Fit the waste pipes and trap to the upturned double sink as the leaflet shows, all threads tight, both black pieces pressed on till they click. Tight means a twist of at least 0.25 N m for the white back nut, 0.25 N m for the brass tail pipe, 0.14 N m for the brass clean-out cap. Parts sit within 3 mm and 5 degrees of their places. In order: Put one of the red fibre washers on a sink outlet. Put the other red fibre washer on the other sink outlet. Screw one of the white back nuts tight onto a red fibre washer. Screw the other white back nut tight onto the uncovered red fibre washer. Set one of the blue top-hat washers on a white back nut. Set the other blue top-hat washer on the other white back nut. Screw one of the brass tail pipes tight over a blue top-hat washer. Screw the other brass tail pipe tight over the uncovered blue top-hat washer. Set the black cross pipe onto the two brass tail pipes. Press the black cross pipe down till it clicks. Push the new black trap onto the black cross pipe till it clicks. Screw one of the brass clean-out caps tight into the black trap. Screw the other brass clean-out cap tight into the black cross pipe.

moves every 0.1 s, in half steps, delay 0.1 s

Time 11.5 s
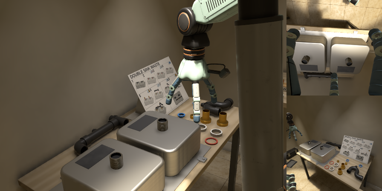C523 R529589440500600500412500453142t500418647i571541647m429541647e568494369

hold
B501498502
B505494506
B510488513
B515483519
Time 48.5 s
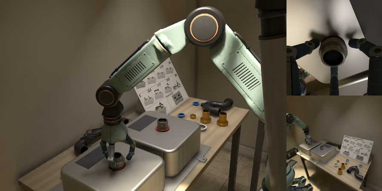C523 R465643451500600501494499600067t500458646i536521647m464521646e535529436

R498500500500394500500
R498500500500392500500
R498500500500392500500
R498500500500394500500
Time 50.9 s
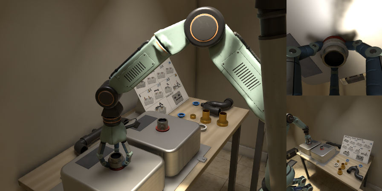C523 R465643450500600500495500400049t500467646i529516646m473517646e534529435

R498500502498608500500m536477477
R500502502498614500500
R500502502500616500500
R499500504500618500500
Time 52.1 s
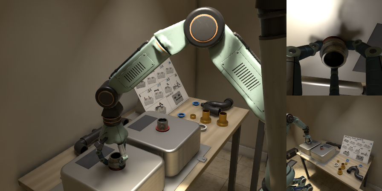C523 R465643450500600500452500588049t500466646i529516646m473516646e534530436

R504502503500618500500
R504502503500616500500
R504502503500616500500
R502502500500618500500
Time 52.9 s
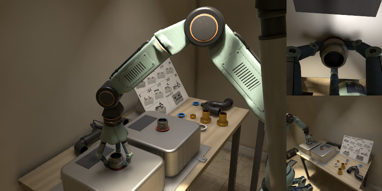C523 R465643450500600499591500541049t500466646i528516646m473516646e534529436

R502502502500514500500t500499500i501500500m499500500
R502502502500500500500t500497500i503501500m498502500
R502502500500488500500t500496500i504503500m497503500
R502500502500460500500t500493500i507505500m492505500
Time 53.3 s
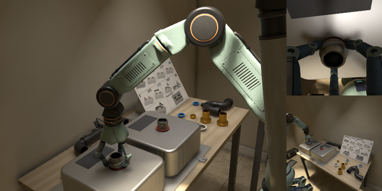C523 R465643450500600500594500534056t500462646i531517646m470517646e535529436

R502498502500432500500t500493500i506504500
R500498502500410500500t500495500m495502500
R500500502502398500500t500500501i501501500
R500500502502392500500t500502500
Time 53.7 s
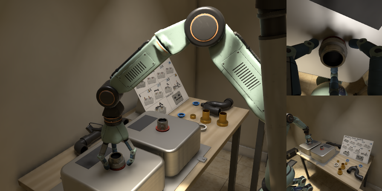C523 R465643450500600500555500584069t500456646i536521646m464521646e535529436

R498500502500396500500t500502500
R498500502500394500500
R498500502500392500500
R498500500500392500500
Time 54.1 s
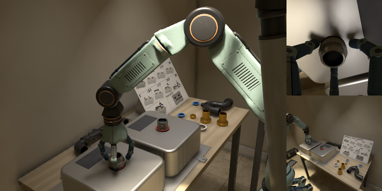C523 R465643451500600500478500598068t500458646i536521646m464521646e534529436

R500500500500394500500
R500500500500394500500
R498500500500392500500
R498500500500394500500
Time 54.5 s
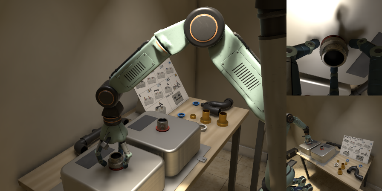C523 R465643451500600500420500559068t500458646i536521646m464521646e534530436

R498500498502394500500
R498500498502394500500
R498500498500394500500
R500502498500392500500
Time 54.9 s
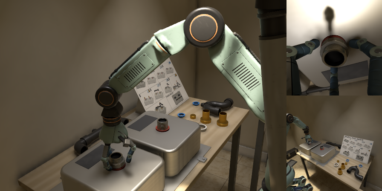C523 R464643450500600500404500473068t500458646i536521646m464521646e534530436

R500502498500394500500
R500500498500394500500
R500500498500394500500
R500500498502394500500
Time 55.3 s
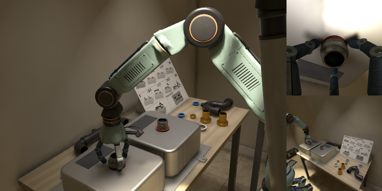C523 R465643450500600500453500412068t500458646i536521646m464521646e534530436

R500500498502394500500t500505500i496497500m504498500
R502498500500406500500
R502500500500422500500t500505500m504498500
R500500500500446500500t500505500i496498500m504498500
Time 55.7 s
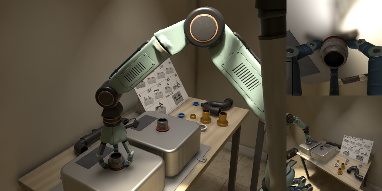C523 R465643450500600500522500402060t500463647i533519646m467519646e534529435

R500500498500468500500t500505500i496498500m504498500
R500500500500486500500t500505500i496498500m504498500
R500500500t500499500i496498500m504498500
Rt500506498i494496498m506496498
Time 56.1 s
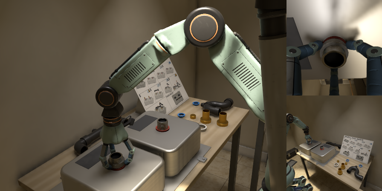C523 R465643450500600500536500407054t500464647i530518647m470517647e534529435

Rt500519493i479487491m522487491
R500500500500504500500t500531487i466480481m534480481
R500500500500528500500t500533485i463478477m538479477
R498500500500556500500m537479477
R498502500500586500500m536478477
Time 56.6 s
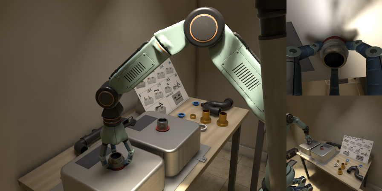C523 R465643450500600500515500401049t500467646i529516646m473517646e534530435

R498500500500606500500i462479477
R498500502500616500500
R498502502500618500500
R500500502500620500500
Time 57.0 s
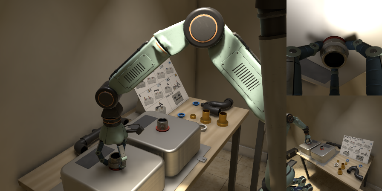C523 R465643450500600501436500423049t500467646i529516646m473517646e534530435

R499500504500618500500m534477478
R499502504500618502500
R499500504500618502500
R499500504498618500500
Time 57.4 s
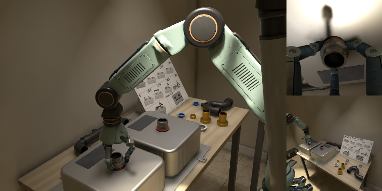C523 R465643450500600501400500491049t500467646i529516646m473517646e534530435

R499502504498618500500
R501502504500618500500
R501500504500618500500
R501500504500618500500
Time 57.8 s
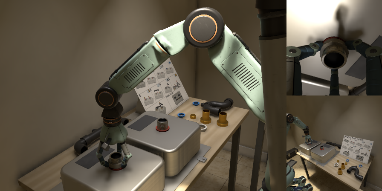C523 R465643450500600500439500579049t500467646i529516646m473517646e534530436

R501502504500618500500
R503502505500618500500
R504502503500618500500
R504502503500618500500i462481477m534477478
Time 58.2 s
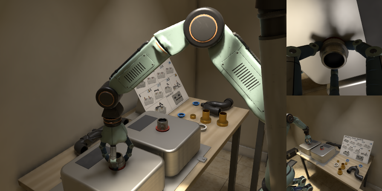C523 R465644450500600500523500597049t500467646i529516646m473516646e534530436

R504502503500614500500
R502502502500590498500
R502500502500562498500t500525490i470485485m527482485
R504500503500536500500t500509498i489494497m510493497
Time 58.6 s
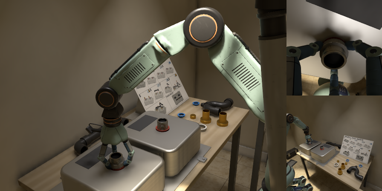C523 R465644450500600500577500564049t500467646i528516646m472516646e534530436

Rt500499500i501500500m500501500
R504502503500498500500t500497500i503501500m498502500
R502502502500488500500t500496500i504503500m497503500
R502500502500460500500t500494500i507505500m493505500
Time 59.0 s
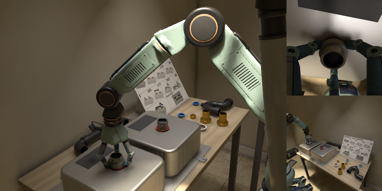C523 R465644450500600500582500557055t500463646i531517646m470517646e534530436

R500498502500432500500t500494500
R500498502500412500500t500495500i504503501
R500500502502398500500t500499500
R500500502502396500500t500501500
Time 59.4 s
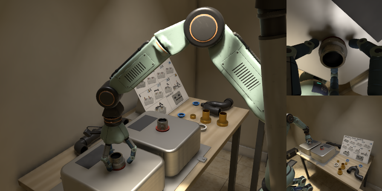C523 R465644451500600500531500595069t500456646i537521647m464521646e534530436

R498500500500396500500m500500501
R498500500500394500500
R498500502500392500500
R498500500500394500500
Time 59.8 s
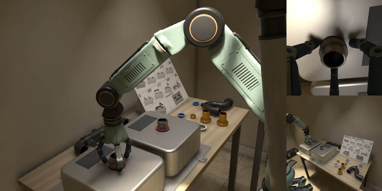C523 R465643451500600500453500588069t500457647i537521647m464521647e534530436

R498500500500394500500
R498500500500394500500
R498500500500394500500
R498500498500394500500
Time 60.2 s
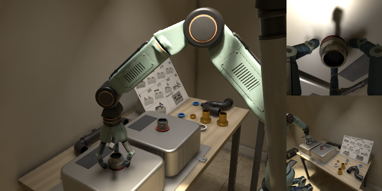C523 R465643451500600500407500537068t500457647i537521647m464521647e534530436

R498500498502392500500
R500500498502394500500
R500500498500394500500
R500500498500394500500
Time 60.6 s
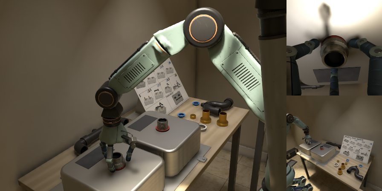C523 R464643450500600500414500448068t500457647i537521647m464521647e534530436

R500500498500394500500
R500500498500392500500
R500500498500392500500
R500500500502394500500
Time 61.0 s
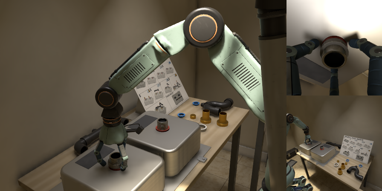C523 R464643450500600500468500405068t500457646i537521647m464521647e534530436

R502500500502396500500t500505500i495497500m505497500
R502500498500404500500
R502500498500418500500t500505500
R500500500500444500500t500505500i495497500m505497500
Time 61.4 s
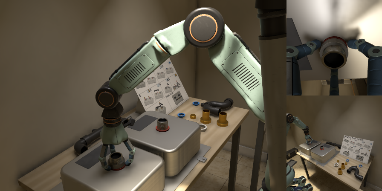C523 R465643450500600500548500412059t500462647i533519647m468519647e534530435

R500500500500470500500t500505500i495497500m505497500
Rt500505500i495497500m505497500
R500500500500496500500t500501499i498499499m502499499
Rt500513496i484490494m517491493
